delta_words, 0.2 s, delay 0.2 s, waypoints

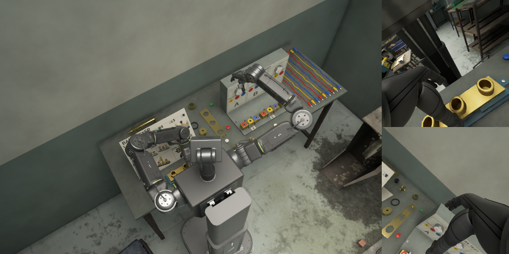R 150 1242 1003, 0 100 0, -52 0 85, 81, tips 13 -11 103, 20 89 104, 5 90 105, -8 34 59, -18 32 52. L -159 1578 726, -20 98 -7, -50 -4 87, 78, tips 12 7 104, 18 -82 106, 4 -85 105, -10 -85 102, -24 -85 87. Base. Camera 1692, -7 85 52, 100 8 0

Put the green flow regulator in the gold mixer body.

R left 18 down 83 away 25 tipnear 1 ccw 8 tipright 1t500500500i500500500m499500500r500501497l500500498 L right 1 near 1 close 1t501501500i500497499m500500500r500500500l500500500 B500500500
